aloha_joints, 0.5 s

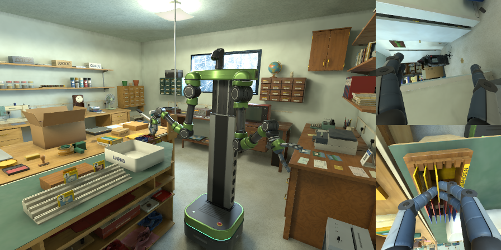R joints 84 2 125 10 -88 -169, 181 -622 86, 26 7 -96, -7 100 5, 0, tips 0 -8 145, 12 7 147, -12 7 146. L joints 56 0 133 0 -101 0, 368 637 196, 55 78 -31, -18 -25 -95, 126, tips 0 75 145, 12 -74 147, -12 -74 147. Torso joints 612. Base. Camera 1473 765 587, -79 -58 -22, -60 80 1
[0.970, 0.000, 2.315, 0.006, -1.757, -0.007, 1.00, 0.000, 0.075, 0.145, 0.012, -0.074, 0.147, -0.012, -0.074, 0.147, 1.464, 0.035, 2.178, 0.181, -1.544, -2.947, 0.00, 0.000, -0.008, 0.145, 0.012, 0.007, 0.147, -0.012, 0.007, 0.146, 0.612, 0.000, 0.000, 0.000]

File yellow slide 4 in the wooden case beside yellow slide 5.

[0.970, 0.000, 2.315, 0.006, -1.757, -0.007, 1.00, 0.000, 0.075, 0.145, 0.012, -0.074, 0.147, -0.012, -0.074, 0.147, 1.463, 0.048, 2.190, 0.181, -1.568, -2.942, 0.01, 0.000, -0.010, 0.145, 0.012, 0.008, 0.147, -0.012, 0.009, 0.146, 0.612, 0.000, 0.000, 0.000]
